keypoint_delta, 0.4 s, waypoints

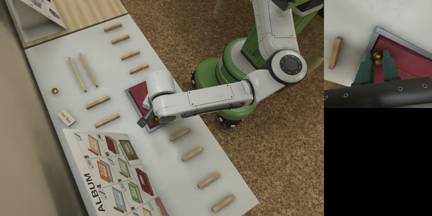R 27 720 302, 0 100 0, -92 0 40, 22. Base. Camera 773, 6 90 43, 100 -6 0

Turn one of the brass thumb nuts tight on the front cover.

R500499499499501475502501528 B500500500
